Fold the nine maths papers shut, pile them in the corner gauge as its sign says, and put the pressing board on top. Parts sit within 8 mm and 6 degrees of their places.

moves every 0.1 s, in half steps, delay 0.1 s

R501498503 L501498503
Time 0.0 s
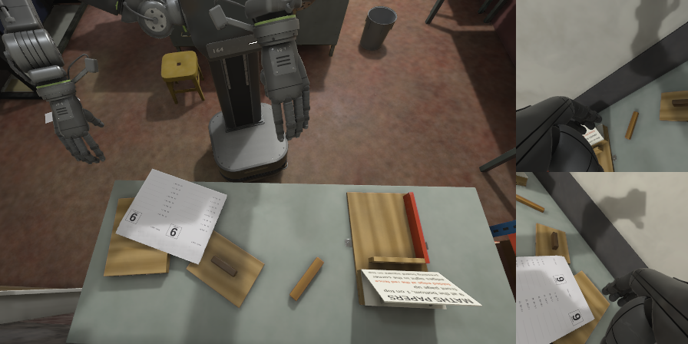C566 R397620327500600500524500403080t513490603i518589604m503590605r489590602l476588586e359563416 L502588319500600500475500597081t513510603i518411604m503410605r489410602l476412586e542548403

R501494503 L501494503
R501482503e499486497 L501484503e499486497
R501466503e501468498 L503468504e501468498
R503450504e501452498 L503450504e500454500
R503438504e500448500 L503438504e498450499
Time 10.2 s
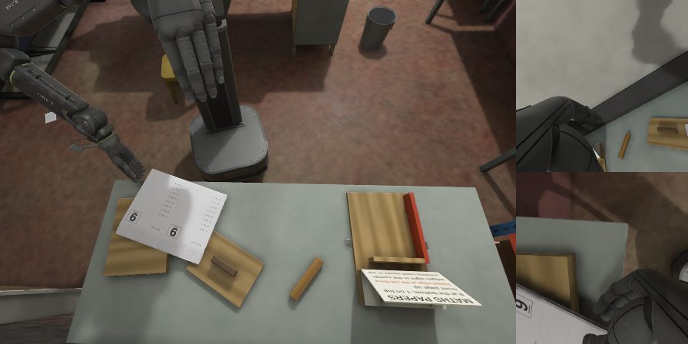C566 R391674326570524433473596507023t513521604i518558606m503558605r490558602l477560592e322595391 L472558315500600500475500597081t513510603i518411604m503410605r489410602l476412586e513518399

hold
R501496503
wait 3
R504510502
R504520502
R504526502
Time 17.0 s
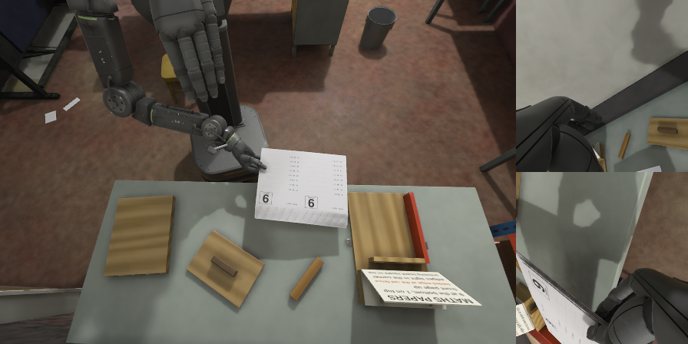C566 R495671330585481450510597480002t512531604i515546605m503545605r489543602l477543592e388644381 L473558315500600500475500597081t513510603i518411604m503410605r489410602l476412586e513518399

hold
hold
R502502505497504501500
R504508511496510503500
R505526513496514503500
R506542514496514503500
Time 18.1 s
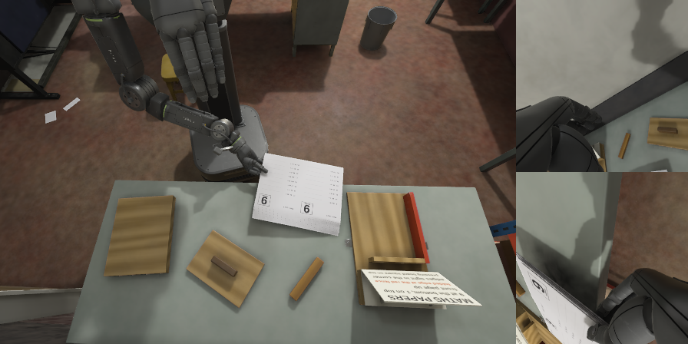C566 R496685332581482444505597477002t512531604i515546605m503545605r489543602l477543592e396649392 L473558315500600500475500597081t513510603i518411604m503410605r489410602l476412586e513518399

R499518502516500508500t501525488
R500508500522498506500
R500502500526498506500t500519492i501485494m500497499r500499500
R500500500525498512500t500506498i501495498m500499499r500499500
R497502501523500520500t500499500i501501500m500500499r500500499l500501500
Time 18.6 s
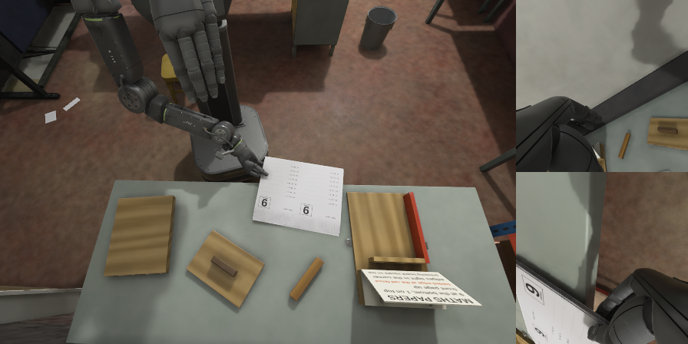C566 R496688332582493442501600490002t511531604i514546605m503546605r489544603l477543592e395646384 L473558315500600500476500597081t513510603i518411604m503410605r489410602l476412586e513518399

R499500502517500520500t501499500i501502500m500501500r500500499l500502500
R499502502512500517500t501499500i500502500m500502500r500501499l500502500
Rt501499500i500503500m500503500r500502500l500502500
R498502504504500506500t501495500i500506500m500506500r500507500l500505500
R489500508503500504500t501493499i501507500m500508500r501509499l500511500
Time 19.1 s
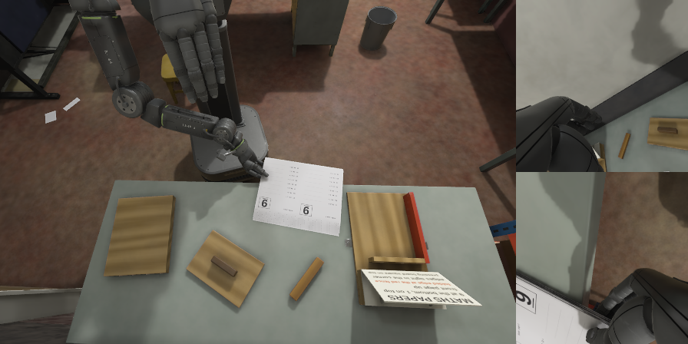C566 R496690332581509443489599501009t512528605i515549605m503549605r489547602l476546592e396642378 L473558315500600500475500597081t513510603i518411604m503410605r489410602l476412586e513518399

R479498516t501495500i502506501r501508500
R462498528r500505500e459512516
R448494537l501504500
R447470536i501500500m501501500r500501500
R450444534t500504500i501497500m501498501r500497500l500498500
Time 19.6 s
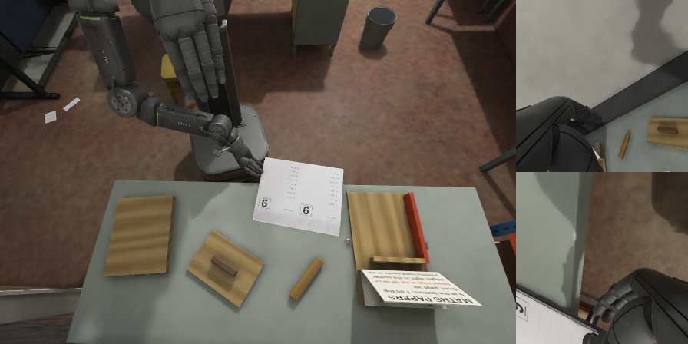C566 R489689337581511443488599502022t513522605i517556606m503556605r489556602l477557592e387644381 L473558315500600500476500597081t513510603i518411604m503410605r489410602l476412586e513518399

R436436531t500505499i500496499m500499500
R412444535501502498500t501513497i500493498m500497499
R390456533501506498500t500502499i500498499m500499499
R380466528501508498500t501508498i500495499m500497500e384476532
R374474521500510496500t499495502i500503501m500499501
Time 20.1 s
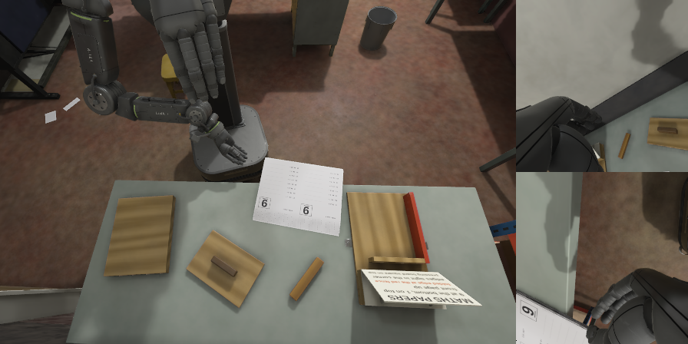C566 R471678344580511441488599503010t513530603i518551604m503554604r489553602l477555592e366641383 L473558315500600500476500597081t513510603i518411604m503410605r489410602l476412586e513518399

R372480516500512496500t500501500i500500501m500500501
R370484510500514496500t499494501i500503501 L501500503
R371486508502514496500
R371490504502514496500
R372492502502514496500t500499501i500501500
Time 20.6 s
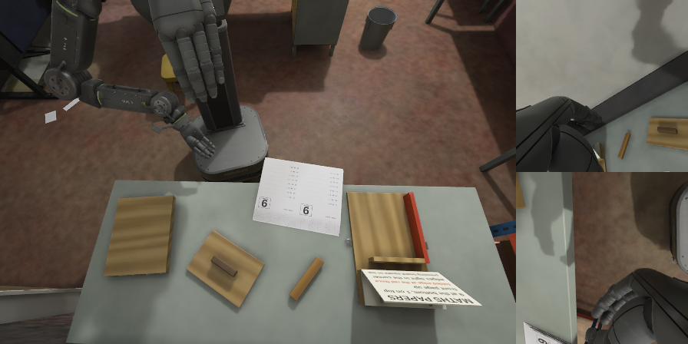C566 R443674347575510434491599505014t512526604i517552605m503553605r489553602l477555592e342629392 L472558315500600500476500597081t513510603i518411604m503410605r489410602l476412586e513518399

R370494501502514496500
R373494500502514496500
R379494497502514496500
R391496496502514496500
R406498496502512496500
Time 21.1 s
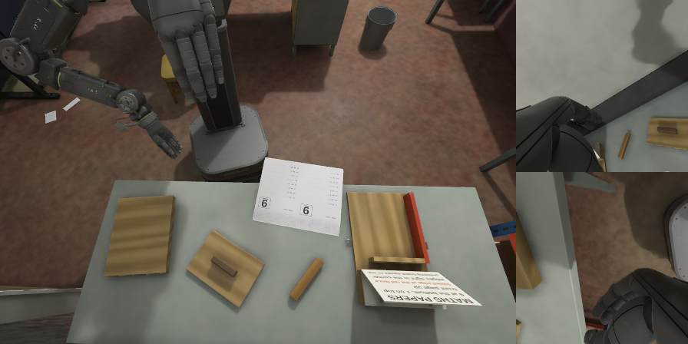C566 R415673346568509427495600508014t512526605i518553605m503553606r489553602l477555592e325610398 L472558315500600500476500597081t513510603i518411604m503410605r489410602l476412586e513518399

R425498499501510498500
R453498500
hold
hold
R499500502500500500500
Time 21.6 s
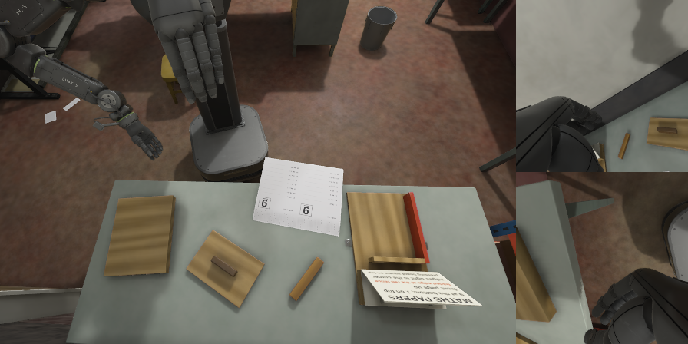C566 R402673345564509424497600509014t512526605i518553605m503553606r489553602l477555592e321602400 L472558315500600500475500597081t513510603i518411604m503410605r489410602l476412586e513518399

hold
hold
hold
B500504498
B501510496
B503518493
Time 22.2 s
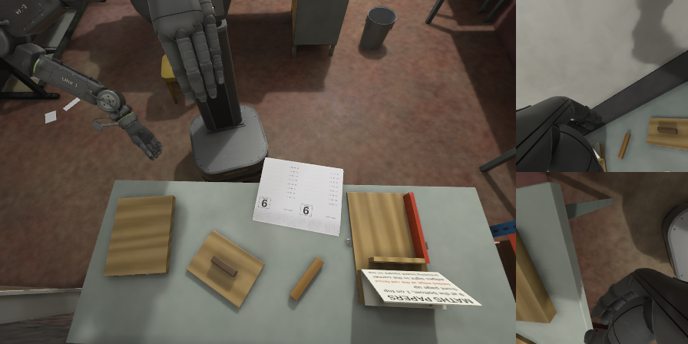C566 R402673345564509423497600509014t512526605i518553605m503553606r489553602l477555592e323602401 L472558315500600500476500597081t513510603i518411604m503410605r489410602l476412586e514518399

B504525490
R506498501 B504533487
B505539484
B506545481
B507550479
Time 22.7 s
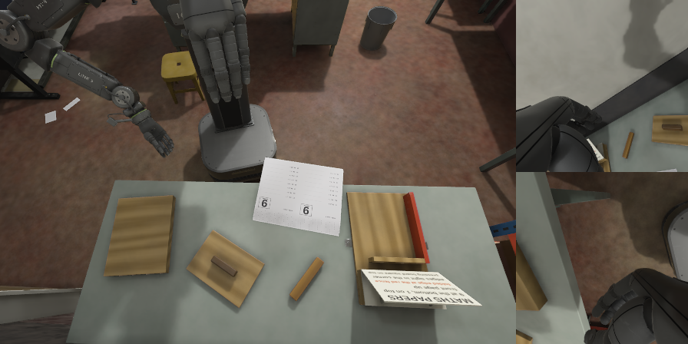C566 R415673349560509421497600509014t512526605i518553605m503553606r489553602l477555592e339602409 L483558316500600500480500598081t513510603i518411604m503410605r489410602l476412586e531518397

B508555478
B509559476
B509563474
B510567472
B510569472
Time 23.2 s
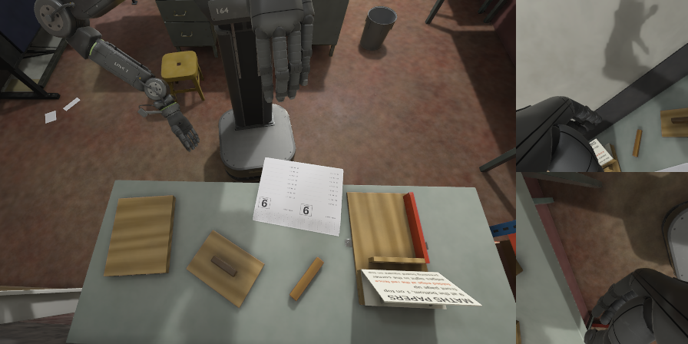C566 R438673354553509415498600509014t512526605i518553605m503553606r489553602l477555592e369602421 L503558315500600500490500599081t513510603i518411604m503410605r489410602l476412586e558518391

B511570471
R502498501 B511571471
B511571471
B510570472
B510568472
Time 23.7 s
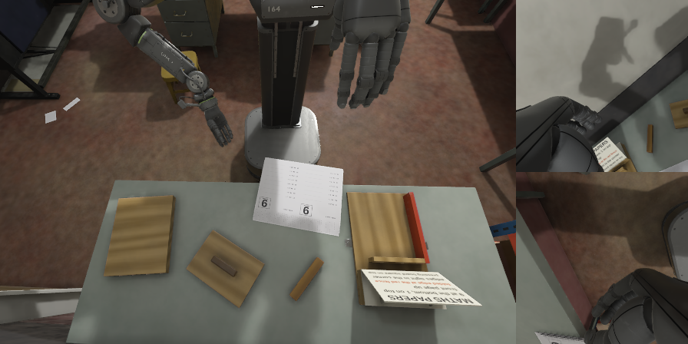C566 R466673357543509410499600510014t512526605i518553605m503553606r489553602l477555592e405602431 L527558311500600500501500600081t513510603i518411604m503410605r489410602l476412586e590518381

B510566473
B509563474
B508559475
B508555477
B507550480
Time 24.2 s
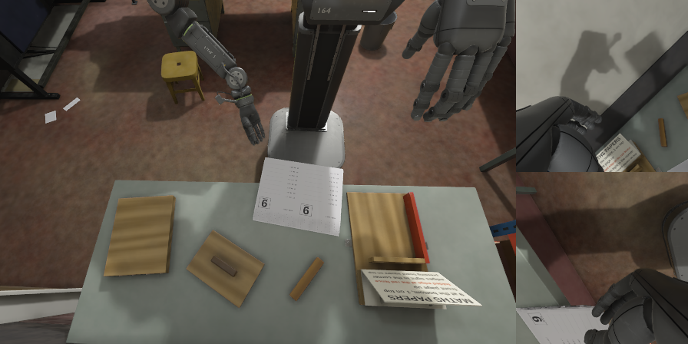C566 R492673358534509406500600510014t512526605i518553605m503553606r489553602l477555592e438602437 L548558306500600500510500599081t513510603i518411604m503410605r489410602l476412586e616518369

B506544482
B505537485
B505531487
B503524490
B502517493
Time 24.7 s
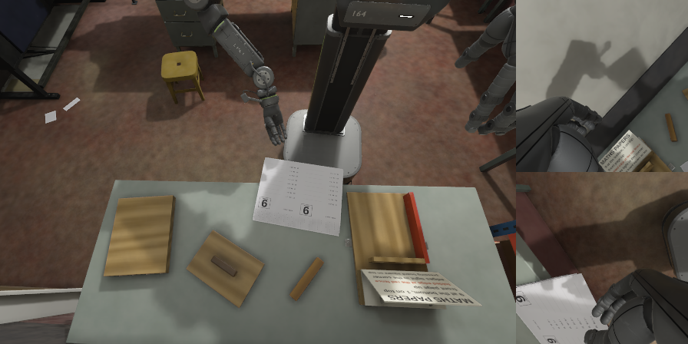C566 R508673357528509404500600510014t512526605i518553605m503553606r489553602l477555592e457602439 L560558301500600500516500599081t513510603i518411604m503410605r489410602l476412586e631518362

B501510496
hold
hold
hold
hold
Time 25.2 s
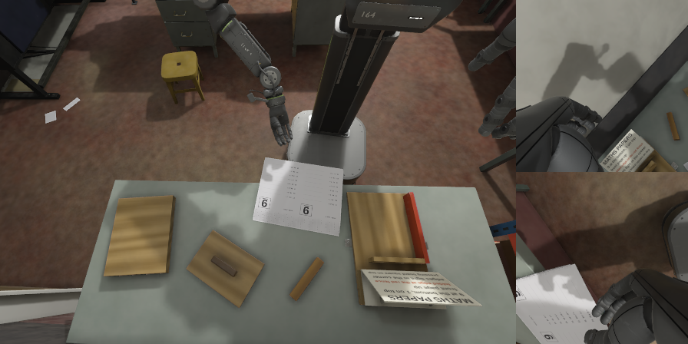C566 R510673357527509404501600510014t512526605i518553605m503553606r489553602l477555592e459602440 L562558301500600500517500598081t513510603i518411604m503410605r489410602l476412586e633518361

hold
hold
hold
hold
hold
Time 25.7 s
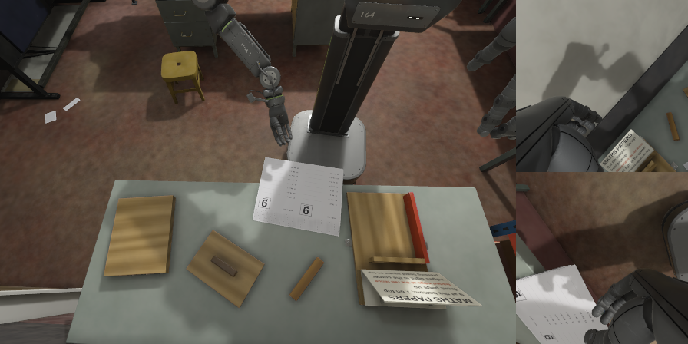C566 R510673356527509404501600510014t512526605i518553605m503553606r489553602l477555592e459602439 L562558301500600500517500598081t513510603i518411604m503410605r489410602l476412586e633518361

Lt509494502i500496498m500498500
Lt536473499i502487494m500491498r500496499l500499499
Lt550447486i503476485m500482495r499490496l497495497
Lt538428469i504474481m500471488r497477487l493490492
Lt501427460i503481483m500474486r496475483l492488490
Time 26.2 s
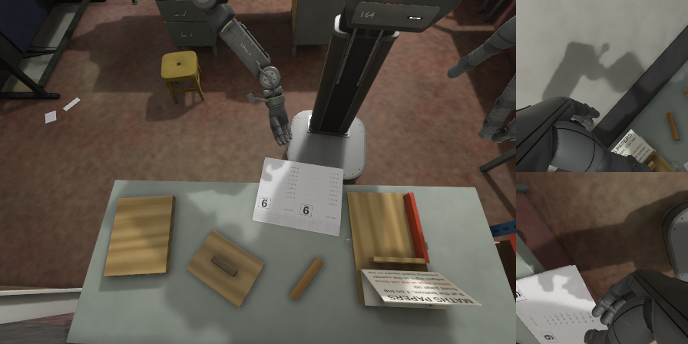C566 R510673357527509404501600510014t512526605i518553605m503553606r489553602l477555592e459602439 L562558301500600500517500598067t558475598i520394596m503397602r489403600l475410585e633518361

Lt485452472l493489489
Lt484478487m500490491
Lt490493497r499496496
L504500502t494497499
R499500502 L492522498501510503500r500498498l499498497
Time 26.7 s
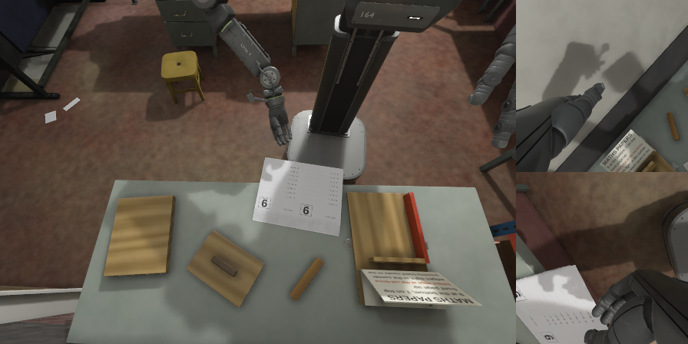C566 R510673357527509404501600510014t512526605i518553605m503553606r489553602l477555592e459602439 L562558301500600500517500598025t550415563i522382585m503371586r485380583l467398574e633518361

R497502501500502500500 L478550494505522504500
R496512494 L465578490505534507500
R498524486 L460596487506540510500e503552448
R499528484 L456606485506544510500e500560445
R500524487 L457612488508544511500e497568443
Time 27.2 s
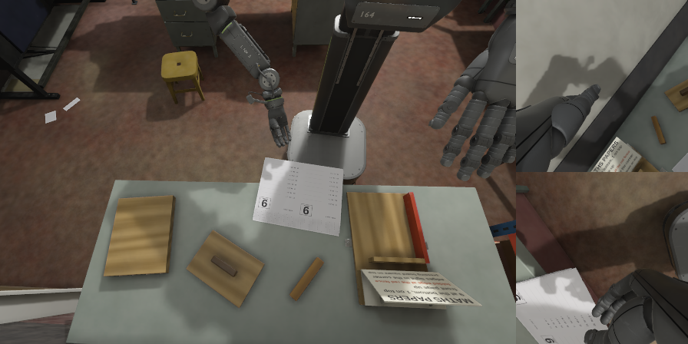C566 R509676355526509404501600510014t512526605i518553605m503553606r489553602l477555592e460605439 L555572298497600504537498593024t547413563i522382585m503371586r485378582l467398574e634526352

L456614490507544512500e495578442
L457618492506544514500e492588443
R502500501 L458620500506544516500e495592446
L457622506502542519500
L459622516499540524500
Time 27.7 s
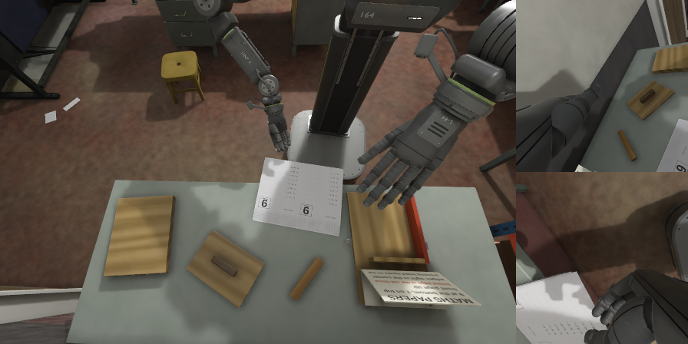C566 R509678353526509404501600510014t512526605i518553605m503553606r489553602l477555592e461607439 L545598297491599512566498575024t547413563i522382585m503371586r485378582l467398573e633544340

L460622523498538526500
L463624531497534530500e504606469
L465624534494532530500e505610476
L469624541493530532500e504614482
L471622546492528534500l500500499
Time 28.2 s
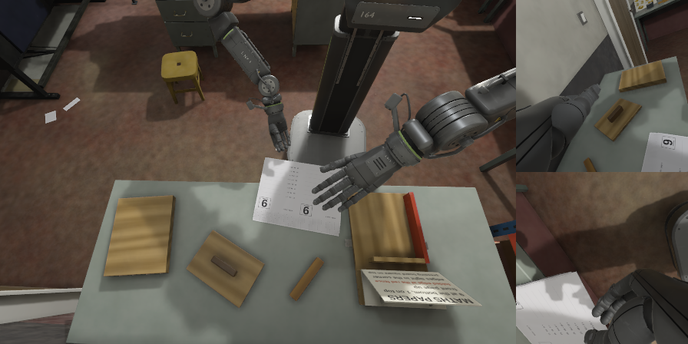C566 R509678353526509404501600510014t512526605i518553605m503553606r489553602l477555592e461607439 L536624302475596514583514554024t547413563i522382584m503371586r485378582l466398573e634567333

L476622553489522537500
L480620559488516539500
L486612565486510538500l500500499
L493604565485502535500
L499600571482498533500l500499499
